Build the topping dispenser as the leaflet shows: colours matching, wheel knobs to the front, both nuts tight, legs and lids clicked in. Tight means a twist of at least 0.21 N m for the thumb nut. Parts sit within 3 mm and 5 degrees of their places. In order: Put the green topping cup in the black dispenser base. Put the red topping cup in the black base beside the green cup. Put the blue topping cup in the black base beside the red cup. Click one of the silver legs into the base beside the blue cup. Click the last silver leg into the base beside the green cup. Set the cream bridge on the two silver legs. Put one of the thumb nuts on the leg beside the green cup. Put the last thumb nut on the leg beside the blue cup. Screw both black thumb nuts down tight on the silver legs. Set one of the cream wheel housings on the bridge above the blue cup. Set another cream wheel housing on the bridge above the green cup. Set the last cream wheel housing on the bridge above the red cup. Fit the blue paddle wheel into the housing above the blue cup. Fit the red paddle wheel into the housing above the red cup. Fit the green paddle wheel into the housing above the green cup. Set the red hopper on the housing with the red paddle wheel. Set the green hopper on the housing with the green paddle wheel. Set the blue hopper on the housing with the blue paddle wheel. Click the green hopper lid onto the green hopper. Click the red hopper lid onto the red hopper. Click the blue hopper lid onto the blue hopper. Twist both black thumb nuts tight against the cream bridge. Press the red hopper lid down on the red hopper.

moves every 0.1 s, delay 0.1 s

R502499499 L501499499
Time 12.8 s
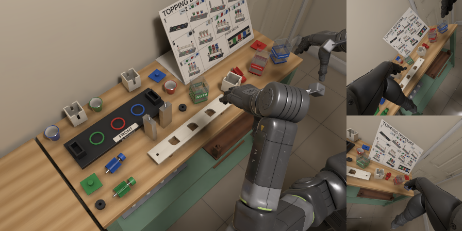C556 R600655407500600500465500594096t515488623i521606624m504606625r487607622l472604602e679636406 L546656360500600500535500406096t515512623i521394624m504394625r487393622l472396602e538657279

hold
Li501500500r500511501l500502501
Li502500500m501500500r500542494l502524507
L502498500m502500500r502564467l506554496
Li502500500r503552448l507562468
Lr502524454l504539454
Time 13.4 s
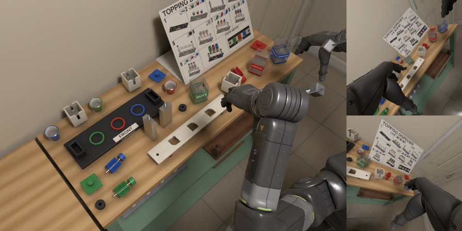C556 R600655407500600500465500594096t515488623i521606624m504606625r487607622l472604602e679636406 L546656360500600500535500406096t515512623i523395624m505394625r488448604l476436606e539657279

Lr501504475l502512462
hold
Lr500500498
Lr500500498l500500498
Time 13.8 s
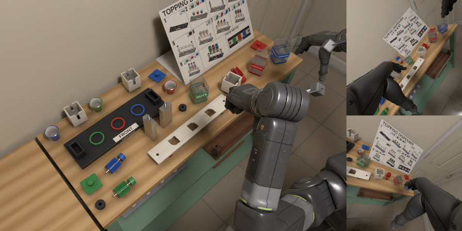C556 R600655407500600500465500594096t515488623i521606624m504606625r487607622l472604602e679636406 L546656360500600500535500406096t515512623i524395624m506394625r490460567l479461561e539657279

Ri501500500r500489501l500498501
Ri502500500m501500500r500458494l502476507
Rm502500500r502436467l506446496
Rm502500500r503448447l507438468
Ri501500500r502475456l504461454
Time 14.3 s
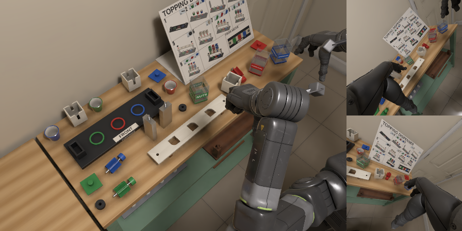C556 R600655407500600500465500594096t515488623i523605624m505606625r488564615l474579609e679636406 L546656360500600500535500406096t515512623i524395624m506394625r490460566l478461560e539657279

Rr501496478l502488462
hold
Rr500501495l501500494
R501496499 L502496498
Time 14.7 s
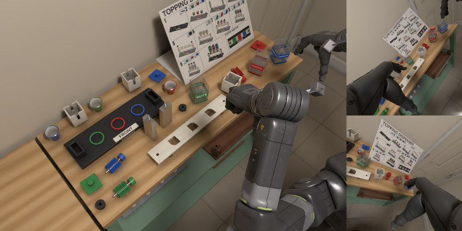C556 R600655407500600500465500594096t515488623i524605624m506606625r490539570l479539561e679636406 L546656360500600500535500406096t515512623i524395624m506394625r490460566l478461560e539657279

R502490497r500500498e499493498 L502490497e500493496
R503481496501500501500r500500499e500485495 L503482496501500501500e501483493
R503473495e501477493 L503474495e503473490
R503470496e500475492 L503470496e504468491
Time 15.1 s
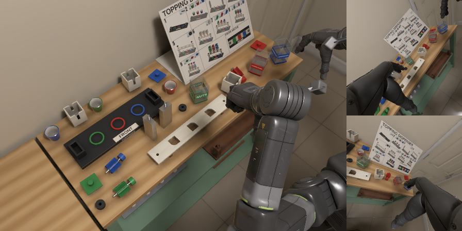C556 R601652406500600500465500594096t515488623i524605624m506606625r490540567l479539560e679634405 L546653360500600500535500406096t515512623i524395624m506394625r490460566l478461560e539654278

R502470498501500500500e499474491 L502469498501500500500e505466492
R501473500e500475492 L501473501e503468493
R501476501e501476493 L501476501e502470492
R501477501e501476493 L501477500e502470493
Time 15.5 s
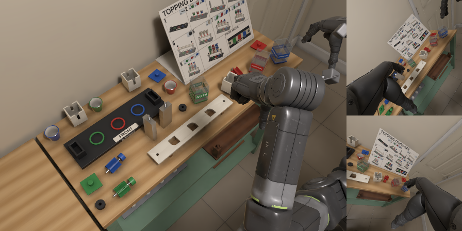C556 R601641405500600502465498594096t515488623i524605624m506606625r490540567l479539560e680624402 L546642359499600502535502406096t515512623i524395624m506394625r490460566l478461560e541641275

R501477501e502476493 L501476500e502470494
R501474501e501475492 L501474500e503469495
R501475500e501476493 L501475501e502469495
R501476501499500500500e500476493 L501476501e502470495
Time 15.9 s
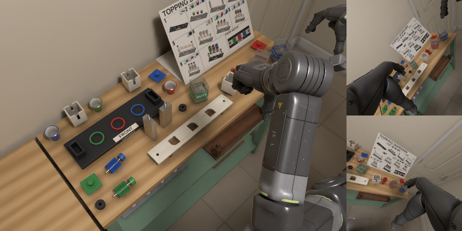C556 R601630405500600502465498594096t515488623i524605624m506606625r490540567l479539560e681612399 L546632359499600501535502406096t515512623i524395624m506394625r490460566l478461560e543626272

R501478501e500477494 L501477501499500500500e502470496
R501478502e500477494 L500477501e502471497
R500479502e500478495 L500478502e501472497
R500481502e500479496 L500480503e500474497
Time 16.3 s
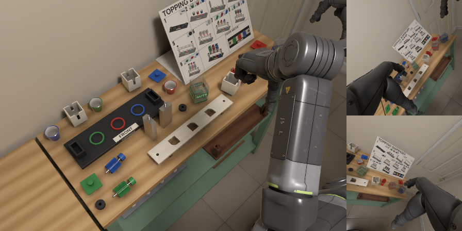C556 R601622405500600501465499594096t515488623i524605624m506606625r490540567l479539560e682604397 L546623359500600500535500406096t515512623i524395624m506394625r490460566l478461560e544615271

R500486502e500482498 L501485503e498478497
R501493503499500500500e500490500 L501492503
R501498503
L501500501499500500500
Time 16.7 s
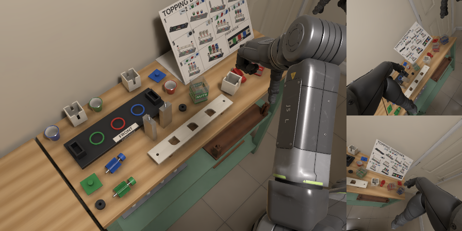C556 R600617406500600500465500594096t515488623i524605624m506606625r490540567l479539560e682599396 L546618360500600501535501406096t515512623i524395624m506394625r490460566l478461560e543609270

hold
hold
hold
L501498500 B500501501
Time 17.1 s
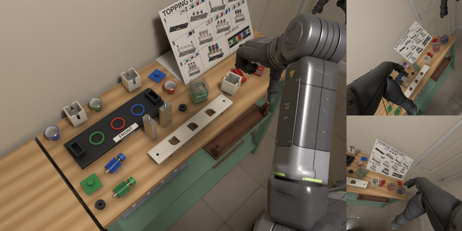C556 R600618407500600500465500594096t515488623i524605624m506606625r490540567l479539560e682599397 L546619360500600500535500406096t515512623i524395624m506394625r490460566l478461560e543609270

B503505503
B507513507
B511523513
B515532518
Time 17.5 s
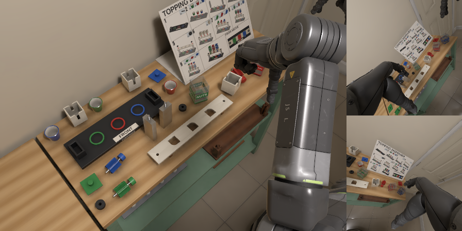C556 R597617406499600500464500593096t515488623i524605624m506606625r490540567l479539560e675599398 L543618359499600500536500407096t515512623i524395624m506394625r490460566l478461560e539609269

B518539522
B522546526
B524551529
B526556532
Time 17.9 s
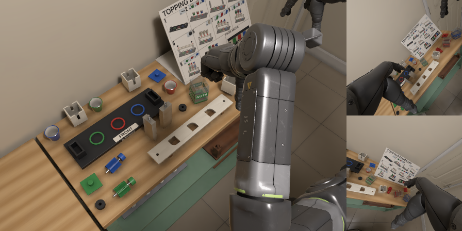C556 R575618404500600500459500591096t515488623i524605624m506606625r490540567l479539560e657599399 L524619354500600500541500409096t515512623i524395624m506394625r490460566l478461560e527609264

B527559534
B528562535
B528562535
L503498500 B529563535
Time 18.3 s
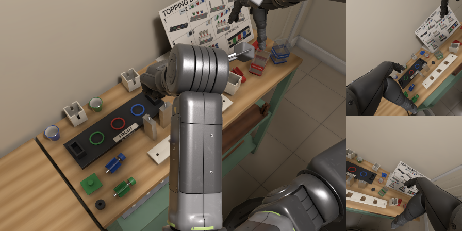C556 R540618397500600500450500587096t515488623i524605624m506606625r490540567l479539560e622599401 L494619343500600500549500413096t515512623i524395624m506394625r490460566l478461560e506609254

B528560534
B527558533
B524552530
B522548528
